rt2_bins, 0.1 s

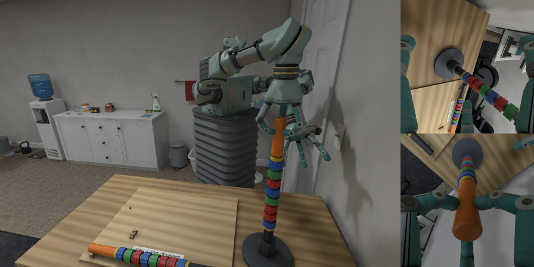R 583 -409 465, 0 0 -100, 61 79 0, 23, tips 0 -20 132, 17 9 132, -17 9 131. L 583 -202 296, 52 -36 -78, 84 2 55, 142, tips 0 82 147, 71 -41 147, -71 -41 147. Base. Camera 841 -910 671, -72 60 -35, 65 76 -4

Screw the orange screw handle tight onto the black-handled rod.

0 128 128 128 128 128 87 241 128 128 128 128 128 128 128 128 128 128 128 128 128 128 128 0 128 128 128 128 128 128 128 128 128 128 128 128
